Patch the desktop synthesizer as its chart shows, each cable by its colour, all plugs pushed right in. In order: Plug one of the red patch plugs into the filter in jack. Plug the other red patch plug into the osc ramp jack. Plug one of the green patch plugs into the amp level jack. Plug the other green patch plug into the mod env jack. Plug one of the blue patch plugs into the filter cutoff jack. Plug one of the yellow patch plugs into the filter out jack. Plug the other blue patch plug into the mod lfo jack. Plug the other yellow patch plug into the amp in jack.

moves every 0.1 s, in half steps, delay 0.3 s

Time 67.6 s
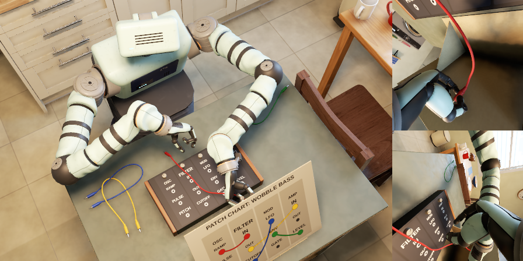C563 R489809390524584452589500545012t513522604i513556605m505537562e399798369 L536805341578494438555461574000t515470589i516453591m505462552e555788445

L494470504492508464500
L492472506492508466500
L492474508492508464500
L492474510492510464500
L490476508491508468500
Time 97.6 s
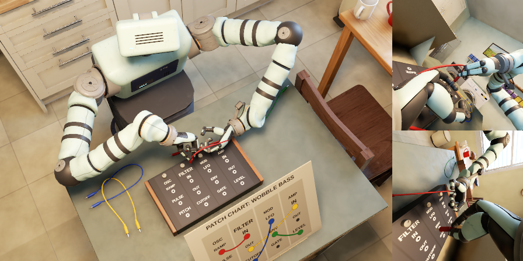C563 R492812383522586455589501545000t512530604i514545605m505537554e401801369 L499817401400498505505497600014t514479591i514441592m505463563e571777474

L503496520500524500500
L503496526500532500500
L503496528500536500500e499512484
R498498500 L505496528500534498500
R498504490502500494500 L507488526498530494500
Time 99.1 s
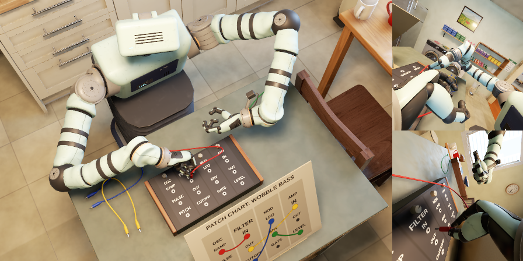C563 R492823374535586462588484544000t512530604i514545605m505537554e391818370 L505806415417523551551495586014t514479591i514441592m505463563e568768478

hold
hold
hold
hold
hold
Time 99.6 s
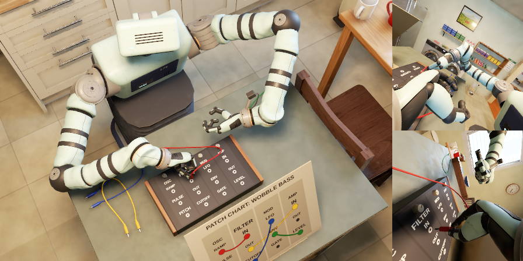C563 R492824374535586462588484544000t512530604i514545605m505537554e391819370 L505806415417523551551495586014t514479591i514441592m505463563e568768478

hold
hold
hold
hold
hold
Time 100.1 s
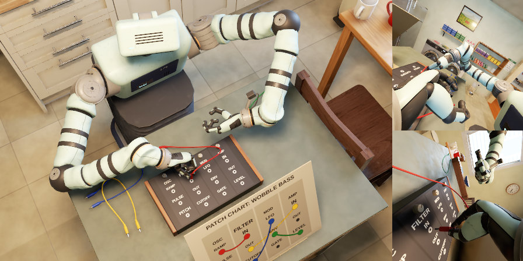C563 R492824374535586462588484544000t512530604i514545605m505537554e391819370 L505806415417523551551495586014t514479591i514441592m505463563e568768478

hold
hold
hold
hold
hold
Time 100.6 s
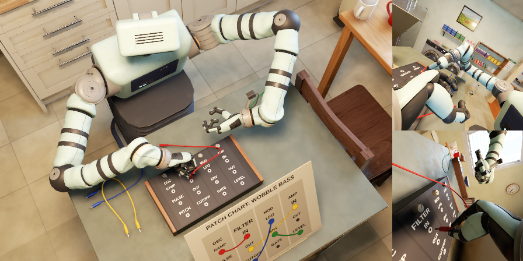C563 R492824374535586462588484544000t512530604i514545605m505537554e391819370 L505806415417523551551495586014t514479591i514441592m505463563e568768478

hold
hold
hold
hold
hold
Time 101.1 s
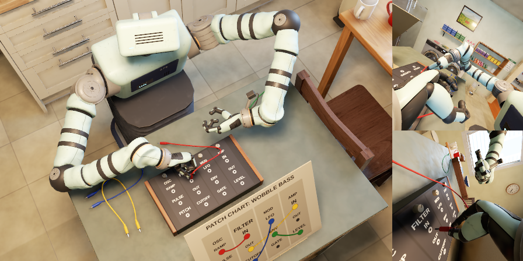C563 R492824374535586462588484544000t512530604i514545605m505537554e391819370 L505806415417523551551495586014t514479591i514441592m505463563e568768478

R498500502
R498504502498500502500
R498506502
R500508502500500502500
R500508502500500502500
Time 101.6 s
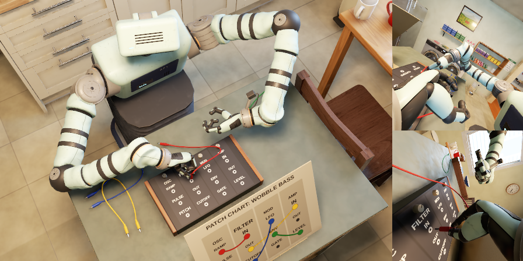C563 R492824374535586462588484544000t512530604i514545605m505537554e391819371 L505806415417523551551495586014t514479591i514441592m505463563e568768478

R498506502
R498504502
hold
R500498502
hold
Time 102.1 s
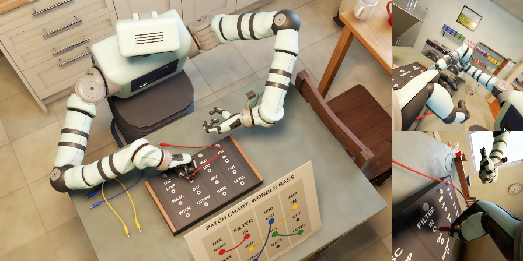C563 R491827373533586462588486545000t512530604i514545605m505537554e391820371 L505806415417523551551495586014t514479591i514441592m505463563e568768478

hold
hold
hold
hold
hold
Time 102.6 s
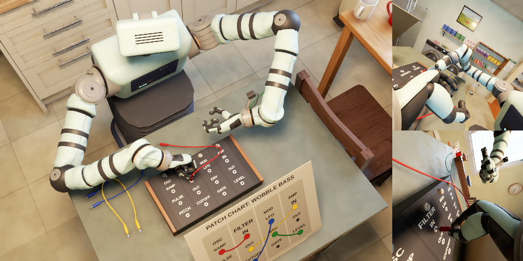C563 R491828373533586462588486545000t512530604i514545605m505537554e391820371 L505806415417523551551495586014t514479591i514441592m505463563e568768478

hold
hold
hold
hold
hold
hold
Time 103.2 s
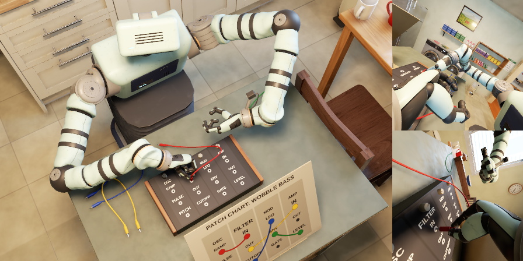C563 R491828373533586462588486545000t512530604i514545605m505537554e391820371 L505806415417523551551495586014t514479591i514441592m505463563e568768478

hold
hold
hold
hold
hold
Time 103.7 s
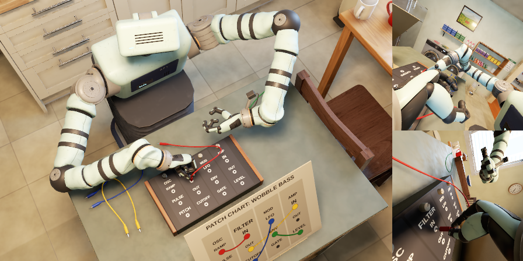C563 R491828373533586462588486545000t512530604i514545605m505537554e391820371 L505806415417523551551495586014t514479591i514441592m505463563e568768478

hold
hold
R500498504
hold
R500502504
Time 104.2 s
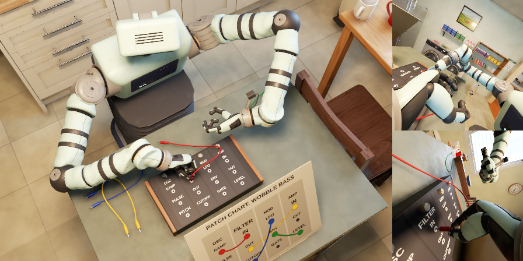C563 R491828373533586462588486545000t512530604i514545605m505537554e391820371 L505806415417523551551495586014t514479591i514441592m505463563e568768478

R500504504
R500506502
R498508502
R498510500
R500512500
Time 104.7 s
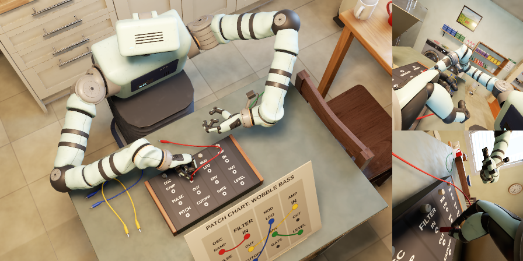C563 R492828374533586461588486545000t511531604i514545605m505537554e391821371 L505806415417523551551495586014t514479591i514441592m505463563e568768478

R500510500
R498510500
R498512500
R500512500
hold
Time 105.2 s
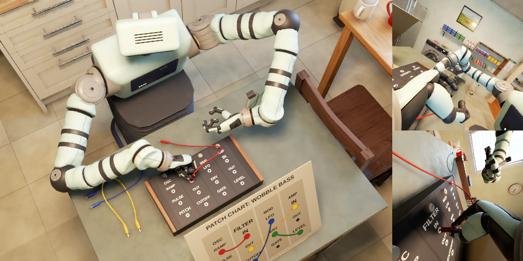C563 R492830374533586461588486545000t509531604i514545605m505537554e390822371 L505806415417523551551496586014t514479591i514441592m505463563e568768478

hold
hold
hold
hold
hold
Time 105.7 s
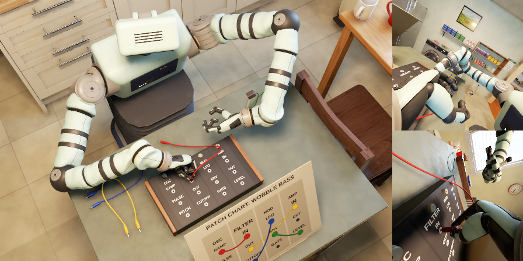C563 R492831374534586461588485545000t508532604i514545605m505537554e390822371 L505806415417523551551496586014t514479591i514441592m505463563e568768478

hold
hold
hold
hold
hold
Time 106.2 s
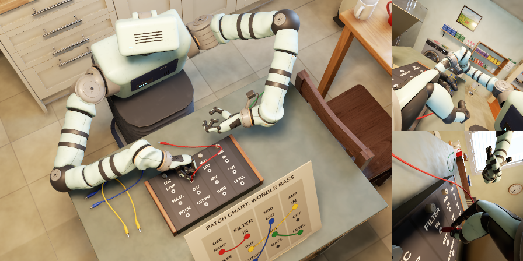C563 R492831374534586461588485545000t508532604i514545605m505537554e390822371 L505806415417523551551496586014t514479591i514441592m505463563e568768478

hold
hold
hold
hold
Rt506506499i501493498
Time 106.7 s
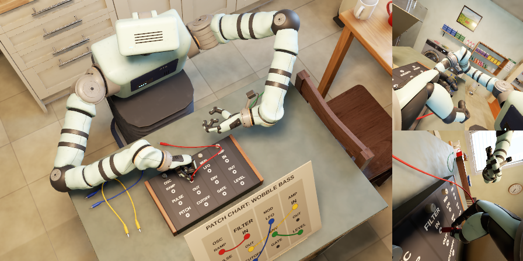C563 R492831374534586461588485545000t508532604i514545605m505537554e390822371 L505806415417523551551496586014t514479591i514441592m505463563e568768478

hold
hold
hold
hold
R500502502t504503499i501495498
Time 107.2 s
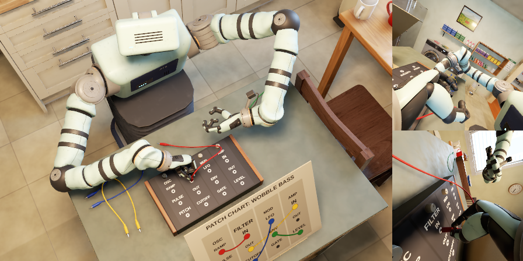C563 R491831374534586461588485545000t508532604i514546606m505537554e390822371 L505806415417523551551496586014t514479591i514441592m505463563e568768478

R502496504500500500500t501501500i500499500
Rt500499500i500501500
R500498504t500499500i500502500
R500496502504500508500t501499500i500503500
R502494498509500516500t501498500i500503500
